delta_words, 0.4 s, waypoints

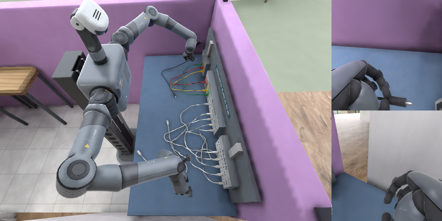R 79 842 87, 40 91 11, 10 8 -99, 6, tips 17 31 108, 25 62 109, 6 44 75, -13 40 66. L 189 896 1077, 42 91 -5, 57 -30 -76, 0, tips 15 -37 107, 24 -52 109, 6 -45 63, -14 -43 56. Base. Camera 984, -3 85 53, 100 4 0

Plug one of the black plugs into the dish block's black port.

R right 0 close 1t500500500i500500500m500499499r500500500 L right 15 down 14 away 2 tipnear 1 tipright 1 open 1t504486493i499514491m500500500r500500500 B500500500
